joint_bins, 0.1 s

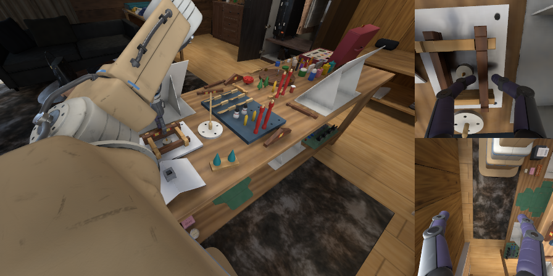R joints 147 16 -120 99 -71 50 78, 367 -177 304, 0 0 -100, 0 100 0, 126, tips 0 -74 146, 0 74 147. L joints 119 29 112 101 52 16 47, 211 616 61, 0 0 -100, 3 100 0, 28, tips 0 22 146, 0 -22 146. Torso joints 440. Base. Head 55 45. Camera 73 69 537, 40 58 -71, 82 -57 0

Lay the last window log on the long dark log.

128 128 128 128 128 128 128 255 128 128 128 128 128 128 136 124 120 130 131 135 127 58 128 128 128 128 128 128 128 128 128 128 128 128
